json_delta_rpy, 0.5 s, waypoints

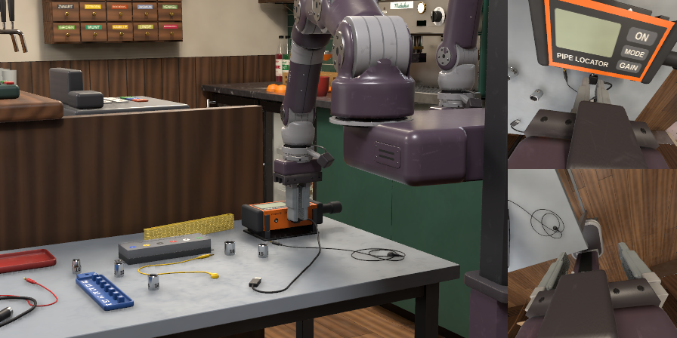R 322 -138 178, 0 0 -100, 0 -100 0, 94. L 535 113 58, 1 0 -100, 14 -99 0, 14. Base. Camera -1064 791 455, 93 -34 -17, -34 -94 -1

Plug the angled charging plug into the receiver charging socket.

{"right": {"position": {"x": 0.2, "y": 0.1, "z": -0.1}}, "left": {"position": {"x": 9.5, "y": 1.7, "z": 0.1}, "grip": 0.00}, "base": {"forward": 0.1, "left": 0.0, "turn_left": 0.0}}
